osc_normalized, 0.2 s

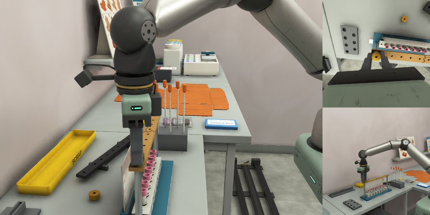R 550 343 178, 0 0 -100, 21 -98 0, 26. Camera 451 895 442, 9 -95 -30, -100 -10 0

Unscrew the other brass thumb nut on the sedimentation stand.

[0.005, 0.002, 0.000, 0.000, 0.000, 0.000, 0.35]
